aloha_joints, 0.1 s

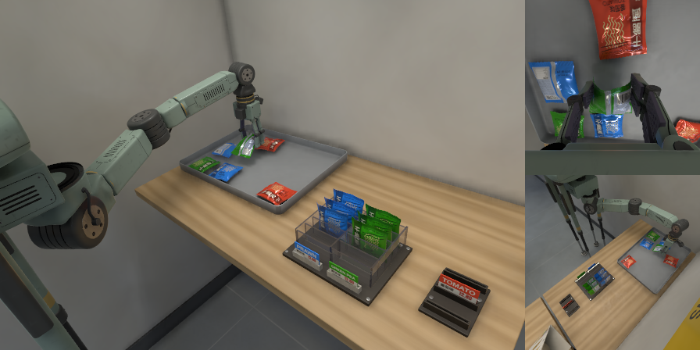R joints -38 95 81 47 92 100 -17, 886 169 894, 0 0 -100, 14 -99 0, 57. Torso joints 618. Base. Camera 156 -702 1438, 56 64 -53, 70 -71 -12
[-0.656, 1.666, 1.412, 0.814, 1.611, 1.754, -0.301, 0.48, 0.618, 0.000, 0.000, 0.000]

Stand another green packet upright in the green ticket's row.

[-0.664, 1.674, 1.406, 0.849, 1.603, 1.765, -0.326, 0.47, 0.618, 0.000, 0.000, 0.000]
